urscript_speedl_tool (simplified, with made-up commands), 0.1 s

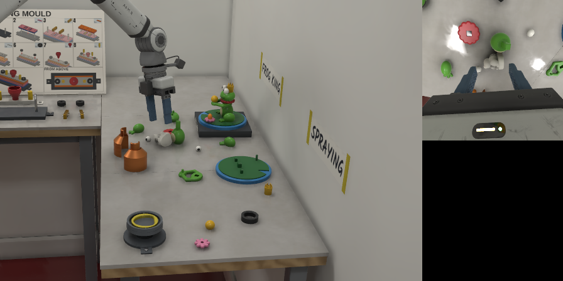R -117 655 1616, 14 98 -14, 66 -20 -72, 61. Camera 732, 2 41 91, 100 -4 0

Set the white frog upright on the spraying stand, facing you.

speedl(in_tool([0.000, 0.000, 0.000, 0.00, 0.00, 0.00]), a=5)
rq_move(114)
